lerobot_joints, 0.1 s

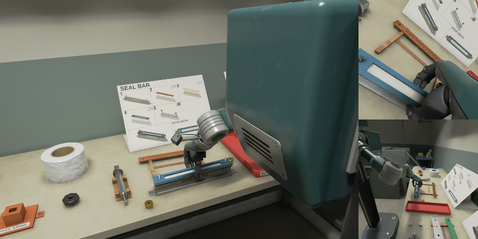R joints 63 25 -101 110 22 -79 96, 462 43 52, -1 2 -100, 100 4 -1, 43, tips 15 18 124, 23 75 126, 6 76 125, -10 40 66, -21 39 60. Torso joints 765. Camera -214 289 526, 89 -27 -37, -31 -95 -5
{"j1.pos": 63.3, "j2.pos": 24.9, "j3.pos": -100.8, "j4.pos": 109.6, "j5.pos": 21.6, "j6.pos": -78.8, "j7.pos": 95.6, "grip.pos": 45, "thumb_x.pos": 15.1, "thumb_y.pos": 17.7, "thumb_z.pos": 124.4, "index_x.pos": 23.2, "index_y.pos": 75.4, "index_z.pos": 125.7, "middle_x.pos": 6.1, "middle_y.pos": 75.6, "middle_z.pos": 125.3, "ring_x.pos": -9.9, "ring_y.pos": 40.2, "ring_z.pos": 66.0, "little_x.pos": -21.4, "little_y.pos": 39.2, "little_z.pos": 59.6, "t1.pos": 765.5}

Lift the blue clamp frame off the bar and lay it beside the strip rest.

{"j1.pos": 63.3, "j2.pos": 24.9, "j3.pos": -100.8, "j4.pos": 109.7, "j5.pos": 21.6, "j6.pos": -78.8, "j7.pos": 95.6, "grip.pos": 37, "thumb_x.pos": 15.0, "thumb_y.pos": 21.7, "thumb_z.pos": 124.4, "index_x.pos": 23.2, "index_y.pos": 69.4, "index_z.pos": 125.7, "middle_x.pos": 6.1, "middle_y.pos": 70.6, "middle_z.pos": 125.3, "ring_x.pos": -10.0, "ring_y.pos": 40.2, "ring_z.pos": 66.0, "little_x.pos": -20.7, "little_y.pos": 38.7, "little_z.pos": 59.7, "t1.pos": 765.5}
